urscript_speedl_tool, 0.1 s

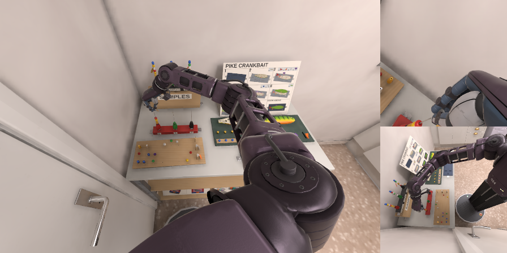R -172 477 448, 0 100 0, -100 0 1, 0, tips 13 33 105, 20 43 105, 6 45 106, -9 34 51, -18 34 47. Base. Head -34 54. Camera 669, 0 81 59, 100 0 0

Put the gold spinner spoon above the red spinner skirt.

speedl(in_tool([-0.007, -0.006, 0.048, 0.00, 0.00, 0.00]), a=5)
rq_move(255)
set_thumb([0.013, 0.001, -0.001])
set_index([0.000, 0.000, 0.000])
set_middle([0.000, 0.000, 0.000])
set_ring([0.000, 0.000, 0.000])
set_little([0.000, 0.000, 0.000])
set_base([0.000, 0.000, 0.00])
set_head([0.00, 0.00])
